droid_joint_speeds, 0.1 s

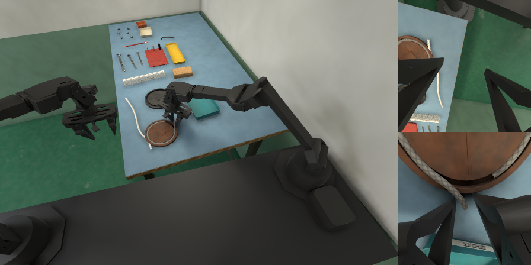R joints 48 52 54 -2 71 90, 450 -51 14, 6 2 -100, 66 75 6, 28. L joints 45 3 102 1 75 47, 313 208 176, -2 -1 -100, -4 100 -1, 66. Camera -136 -18 698, 58 -14 -80, -24 -97 0

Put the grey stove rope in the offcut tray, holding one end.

[0.00, 0.00, 0.00, 0.00, -0.03, 0.00, 0.85, 0.00, 0.00, 0.00, 0.00, 0.00, 0.00, 0.00]
